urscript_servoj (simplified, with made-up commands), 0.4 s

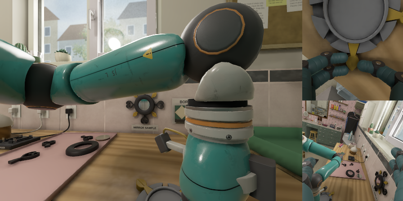R joints 80 60 15 92 130 -85 53, 427 -204 1363, 5 100 -7, 95 -2 32, 126, tips 0 -75 146, 12 74 147, -12 74 147. L joints 95 26 -71 118 -103 95 67, 316 -49 860, 3 -3 -100, 73 -68 4, 13, tips 0 16 129, 12 -15 130, -12 -13 130. Torso joints 432. Base. Head 6 0. Camera 192 10 1040, 99 11 0, 11 -99 0
right: servoj([1.3895, 1.0445, 0.2653, 1.6078, 2.2636, -1.4917, 0.9321])
right: rq_move(0)
right: set_thumb([0.000, -0.075, 0.146])
right: set_index([0.012, 0.074, 0.147])
right: set_middle([-0.012, 0.074, 0.147])
left: servoj([1.6554, 0.4541, -1.2355, 2.0594, -1.7996, 1.6595, 1.1705])
left: rq_move(229)
left: set_thumb([0.000, 0.016, 0.129])
left: set_index([0.012, -0.015, 0.130])
left: set_middle([-0.012, -0.013, 0.130])
set_torso([0.432])
set_base([0.000, 0.000, 0.0000])
set_head([0.1113, -0.0006])

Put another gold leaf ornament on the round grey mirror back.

left: servoj([1.6578, 0.4543, -1.2328, 2.0602, -1.7964, 1.6614, 1.1714])
left: rq_move(179)
left: set_thumb([0.000, 0.030, 0.130])
left: set_index([0.012, -0.030, 0.130])
left: set_middle([-0.012, -0.030, 0.130])
set_base([0.000, 0.000, 0.0001])
